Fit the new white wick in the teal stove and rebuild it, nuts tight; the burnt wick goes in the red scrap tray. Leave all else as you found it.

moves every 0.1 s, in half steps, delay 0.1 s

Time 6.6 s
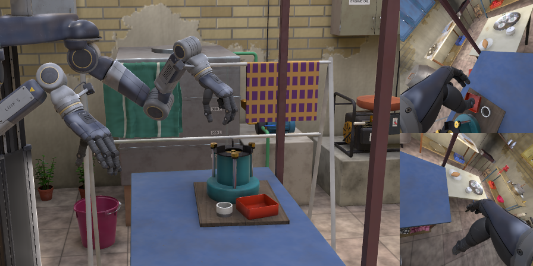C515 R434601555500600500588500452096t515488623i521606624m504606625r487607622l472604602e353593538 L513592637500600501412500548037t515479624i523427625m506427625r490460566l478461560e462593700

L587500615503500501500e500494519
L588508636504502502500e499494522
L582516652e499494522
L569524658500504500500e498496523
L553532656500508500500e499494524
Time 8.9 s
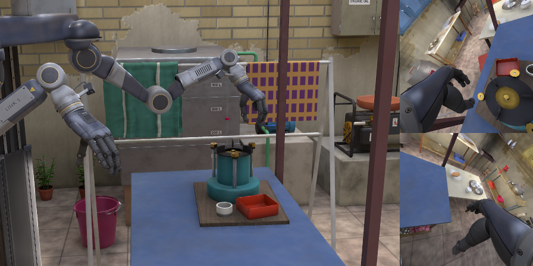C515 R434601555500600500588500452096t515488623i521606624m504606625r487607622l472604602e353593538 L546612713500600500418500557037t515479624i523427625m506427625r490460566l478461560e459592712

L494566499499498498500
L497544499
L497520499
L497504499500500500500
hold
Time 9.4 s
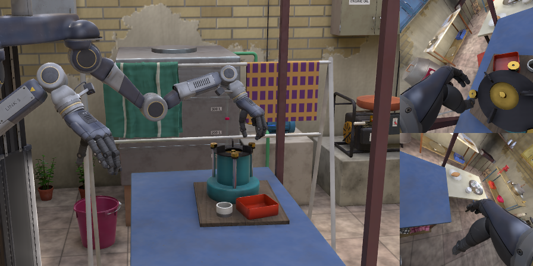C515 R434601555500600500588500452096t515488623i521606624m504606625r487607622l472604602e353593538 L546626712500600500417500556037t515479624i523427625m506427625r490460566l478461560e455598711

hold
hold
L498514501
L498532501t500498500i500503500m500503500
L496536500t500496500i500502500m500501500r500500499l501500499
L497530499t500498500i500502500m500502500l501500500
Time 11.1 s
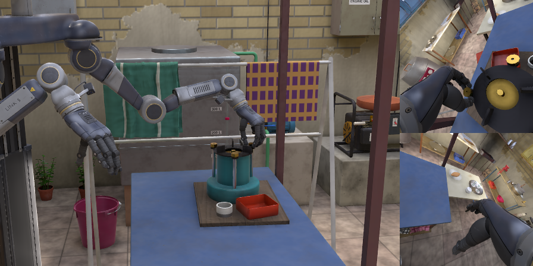C515 R434601555500600500588500452096t515488623i521606624m504606625r487607622l472604602e353593538 L546633712500600500417500556023t515476624i524439626m506436626r490460566l479461560e454600710

Lt501490498i499505498m500506498r500500498l500500499
Lt502484496i498507497m500509497r500500497l500500497
Lt502482494i498510496m500510495r500500497l501500497
Lt501483495r500500497
L497498502500492500500t501483495i498510496m499512495r500500497l501499498
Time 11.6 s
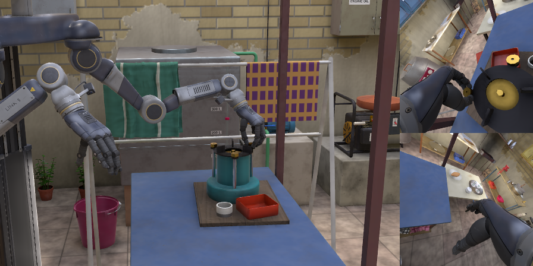C515 R434601555500600500588500452096t515488623i521606624m504606625r487607622l472604602e353593538 L546633712500600500417500556016t515471623i524442625m506437625r490460563l479461557e454600710

L497498502500460500500r500500497l501500498
L496498500501424502500i498510497m499511496r500500497l500500498
L496498500500408500500r500500497l500500498
L496498500500404500500
L496498500500404500500m500512495r500499498l500499498
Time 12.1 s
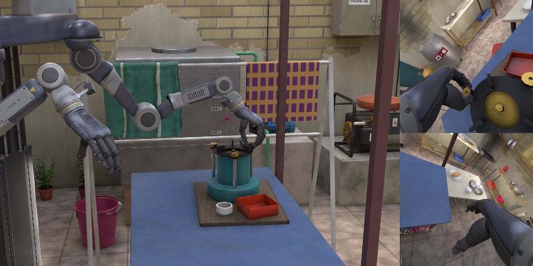C515 R434601555500600500588500452096t515488623i521606624m504606625r487607622l472604602e353593538 L546633712500600500401500512015t515470624i524442626m506437625r490460559l479460554e448606704

L496498500502410499500
L493498500503444501500
L493498500501480502500i498511496r499499499l500499499
hold
hold
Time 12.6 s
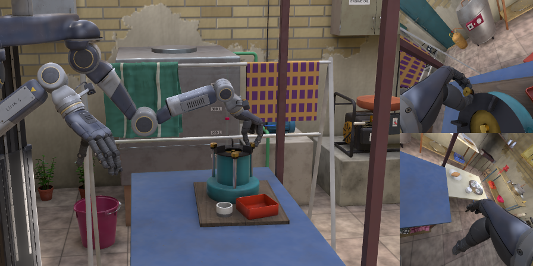C515 R435601555500600500588500452096t515488623i521606624m504606625r487607622l472604602e353593538 L546633713500600500412500453015t515470624i524442626m506437626r490459557l479459552e448608697

Lr500499499l500499499
hold
L492498498500494500500t501485496r500499499
L492498498501462502500t501487496i497510496
L492500498499428503500t501488496m499511495r500499500
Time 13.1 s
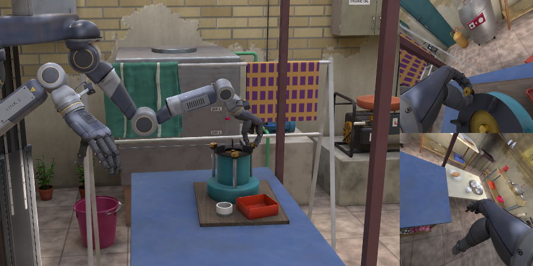C515 R434601555500600500588500452096t515488623i521606624m504606625r487607622l472604602e353593538 L546633713501600500415501447015t516470624i525441626m506437626r490458556l478458551e448608697

L493500497498412501500t500489497m499511496
L493498497500410500500
L491498496501414502500i499510496
L492498495499420503500t499490497i499509497m500509496
L492498495499446503500t500496499i499504499m500504499
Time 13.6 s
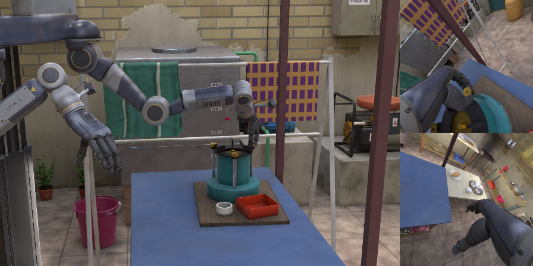C515 R435601555500600500588500452096t515488623i521606624m504606625r487607622l472604602e353593538 L547633713501600500478500403016t516470624i524441625m506437626r490457556l478458551e459596689

L491498494501478502500t500501500i499499500m500499500
L491498494t500502500i499498500m500498500
L491498494498502501500t499503500i499497500m500497500
L493500497498526501500t499504500i499498500m500497500
L496500498498558501500t499505500i499493499m500495499r500501502l500501501e460562523
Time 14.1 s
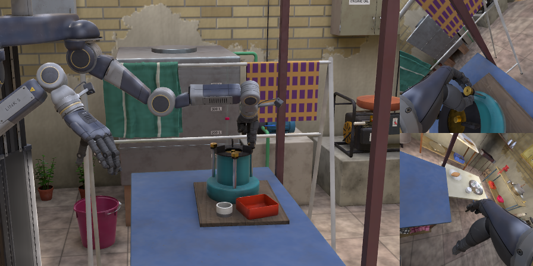C515 R434601555500600500588500452096t515488623i521606624m504606625r487607622l472604602e352593538 L546633713500600500492500400023t516473624i524435626m506433626r490457556l478458551e465588688

L496500498500578500500t500503500i500493498r500500504l501502505
L497500499500592500500i500494498m500498499r500501504l501503505
L497498499500602500500t500500501i500498500r500503504l501502505
L497498499500606500500i500501501r500502504l500500503
L498498501500606500500r500501505l500500503
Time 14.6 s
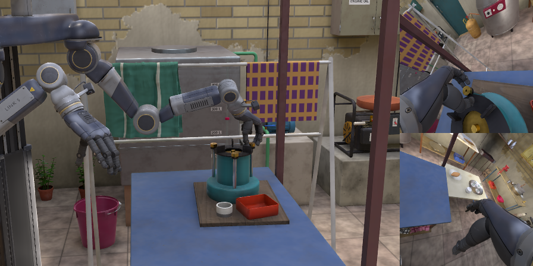C515 R434601555500600500588500452096t515488623i521606624m504606625r487607622l472604602e353593538 L546633712499600500421500439032t515476624i523428625m506430625r490460561l479461556e451605695

L497498502497608499500
L497498502497608499500
L499498503499608498500l501500501
L499498503500606500500
L497498502498600501500
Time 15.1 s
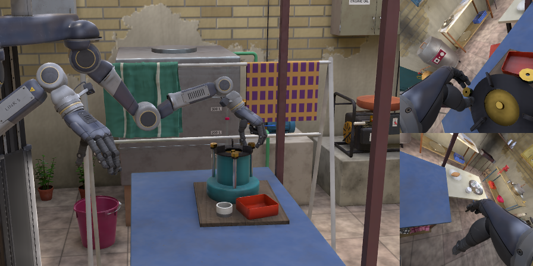C515 R434601555500600500588500452096t515488623i521606624m504606625r487607622l472604602e353593538 L546634712500600501406500535031t515476625i523430626m506430625r490460566l479461559e449605706

L497496502497592499500
L497496499499566498500t500494500i500506500m500504501
L497496499499530498500
Lt500494500i500506500m500505500
Lt499499499i500506499m500506499
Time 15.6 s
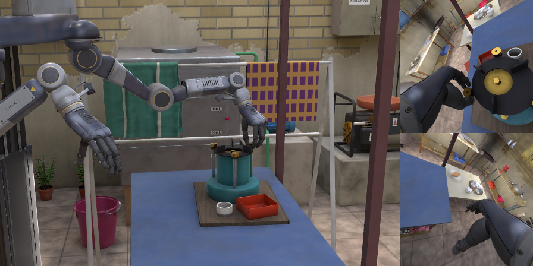C515 R434601555500600500588500452096t515488623i521606624m504606625r487607622l472604602e353593538 L546633713500600500442500581024t516473625i523435626m506433626r490460566l479461559e460589714

L496498498500498500500i500506499m500506499
Li500505500m500505500
L498498501501478502500t500495499i500499500m501500500e485520502
L498498501501444502500t501488498i500501499m500501499r500500499l500500499
L496498500500420500500t502483496i499503498m500504497r500500497l500500497
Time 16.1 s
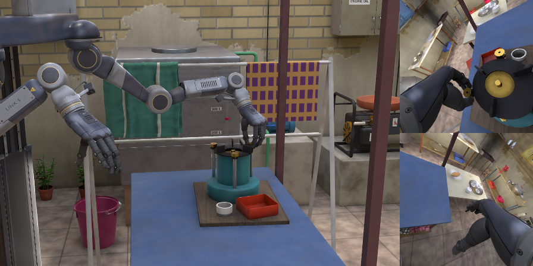C515 R434601555500600500588500452096t515488623i521606624m504606625r487607622l472604602e353593538 L546633713499600500431499573020t515473624i524439625m506437626r490460566l479461559e459591714

L496496498501406497500t502484496i499506498m500506497
L498498497502398499500i499507498m500508497r500500497l501500497
L500496496500394500500r500500497l501499498
L498496497500392500500m499509497l501499498
L499496498500392500500r500500497l500500498
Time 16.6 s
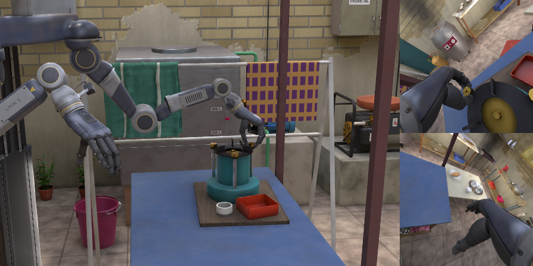C515 R434601555500600500588500452096t515488623i521606624m504606625r487607622l472604602e353593538 L546634713500600500401500488017t514470624i524439625m507436625r490460561l479460555e447607705

L497498499500392500500
L497496499501392502500r500499497l500500498
L496496498501394502500
L496496498503404501500
L496496498501414502500t503488496m500509496r499499498l500499499
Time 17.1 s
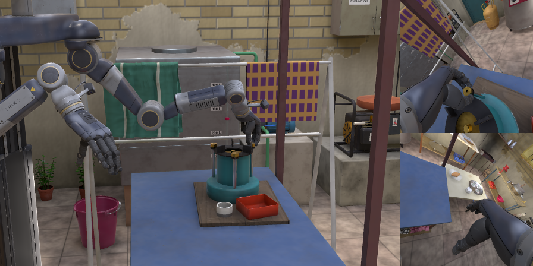C515 R434601555500600500588500452096t515488623i521606624m504606625r487607622l472604602e353593538 L546633713501600499456500410017t515469624i524439625m506436626r490459558l479460553e455602694

L494496499501430502500t502493498i499505499m500506498r500499499
L493496497501464502500t500499500i500501500m500501500r500500501l500500501
Lt499501500i500499500m500498500l500501501
Lt499502500i500498500m500497500r500501501
L496498498498514501500t500503500i500497500m500497500
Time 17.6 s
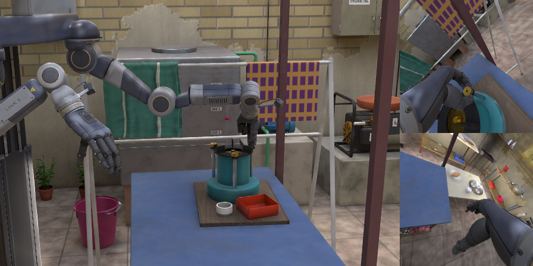C515 R434601555500600500588500452096t515488623i521606624m504606625r487607622l472604602e353593538 L546633713501600501495501400020t515471624i525437626m506434626r490459558l478460553e465588689

L496498498498544501500t500505500i500494500m500496500r500500501l501500501
L496498500500570500500i499494499m500496499r500500504l500500502e451568527
L496498500500586500500
L496500500500598500500i499499500m500500499r500502503
L496500500500606500500m500501500r500501503l500500502
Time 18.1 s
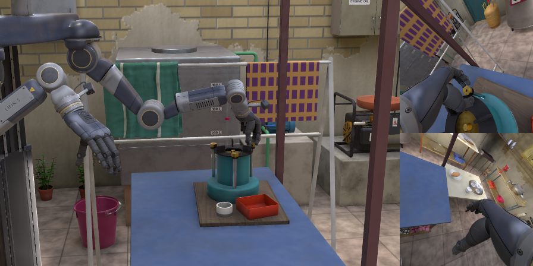C515 R434601555500600500588500452096t515488623i521606624m504606625r487607622l472604602e352593538 L546633712500600500442500419031t515476624i524430625m506429625r490459562l478460555e455601694

L497498499500608500500
L498496501500608500500
L498498501500608500500r500500502l500500502
L497498502499608498500
L498498504497608499500r500499502l501501503
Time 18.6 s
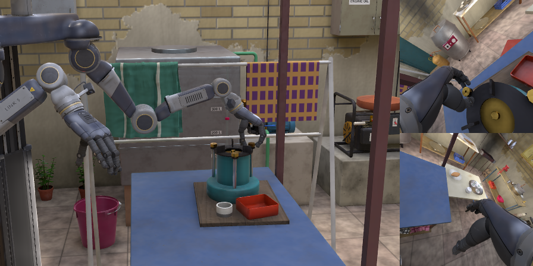C515 R434601555500600500588500452096t515488623i521606624m504606625r487607622l472604602e353593538 L545633712499600501400499508031t515476624i523430626m506430625r490461565l478460557e447607704

L498498504498602501500
L498496501500594500500
L498496501499580498500t500495500i500505500m500505500
L497496499497546499500
Li500506500m500505500
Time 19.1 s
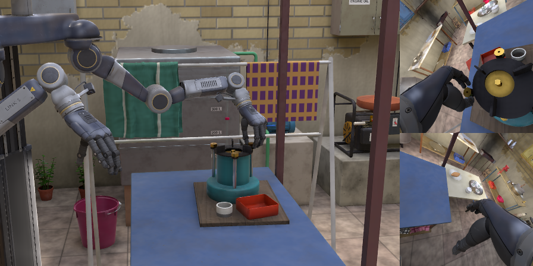C515 R434601555500600500588500452096t515488623i521606624m504606625r487607622l472604602e353593538 L546633713500600500440500580027t515474624i523433626m506433625r490460567l479461560e459591714

Lt500501500i500506500m500505500
L497498499502498499500i500506500m500505500
L497498499i500506500m500505500
L497498499500490500500i500506500m500499500
L496498500500458500500t500494499i500502499m500502499r500500499
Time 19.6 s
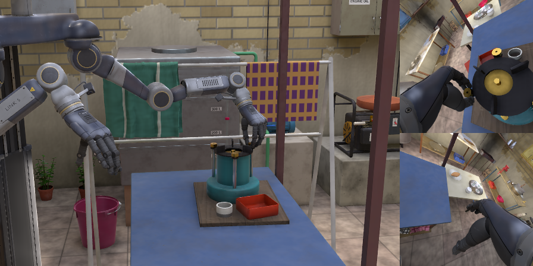C515 R434601555500600500588500452096t515488623i521606624m504606625r487607622l472604602e353593538 L546633712500600500440500580021t515475625i524441626m506439626r490460567l479461560e460589715

L496498500500428500500t501488498i499503498m500504498r500500497l500500498
L496498500500412500500t501485496i499505497m500507497
L497498499500400500500i499507498m499508497r500500497l501500497
L497498499500394500500r500500497l501499497
L497498499500392500500i498508497m499509496
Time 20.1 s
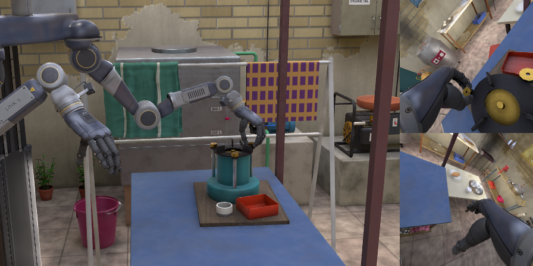C515 R434601555500600500588500452096t515488623i521606624m504606625r487607622l472604602e352593538 L546633712500600500401500517016t515470624i524441625m506437626r491460563l479461557e449605708

L497498499500392500500r499500497l500500498
L496498500501392502500r499500497l500500498e521490463
L494498499501392502500
L494498499501392502500r500499497l500499498
L494496499501398502500
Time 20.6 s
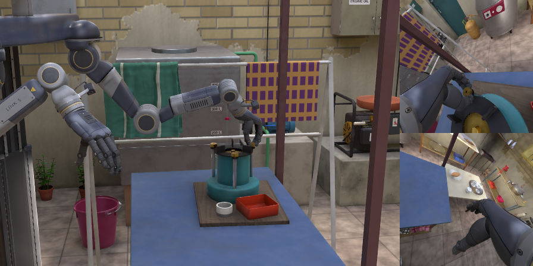C515 R435601555500600500588500452096t515488623i521606624m504606625r487607622l472604602e353593538 L546633713501600499434500425016t516470624i524441625m506437625r490460559l479460554e451606697

L493496497501410502500
L493496497499422503500t500492498i499506498m500507497l500500499
L492496498499450503500t500497499i500502499m500503499
L492496495t500501500i500499500m500499500r500500501l500500501
Lt500502500i500498500m500498500l500500501
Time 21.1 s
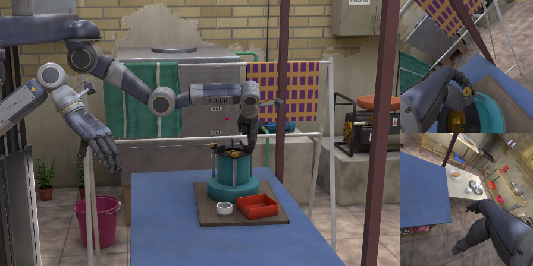C515 R435601555500600500588500452096t515488623i521606624m504606625r487607622l472604602e353593538 L547633713501600500495500400017t516471624i524440625m506437625r490459557l478459552e465588690

Lt500503500i500497500m500497500
Lt500504500i500497500m500497500
Li499492499m500495499r500500502l500500502
Li499492500m500497500r500502503l500500503
L496498500500524500500t499501501i499494500r500502503l500500503
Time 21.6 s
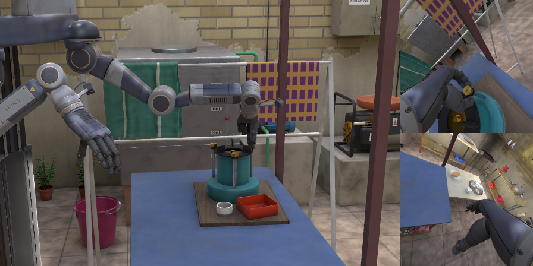C515 R434601555500600500588500452096t515488623i521606624m504606625r487607622l472604602e353593538 L546633712500600500495500400028t516475624i524432625m506431625r490459559l478460554e465588689

L496498500500558500500i500499500r500502503
L494500499500578500500r500500502l500500502
L496500498500592500500i500502500r500500502
L497500499500602500500i500501500r500498503l501501503e446552541
L497498499500606500500r500499503
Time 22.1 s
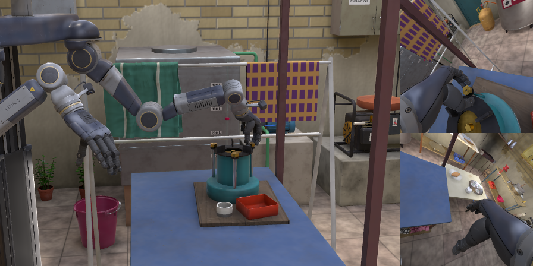C515 R434601555500600500588500452096t515488623i521606624m504606625r487607622l472604602e353593538 L546633712500600500435500424031t515476625i523430625m506430626r490461564l478460557e454603694

L497498499500608500500r500499501l501500501
L497498502500608500500r500500501l500501501
L497498502498608501500
L498498501497608499500
L499498503497608499500
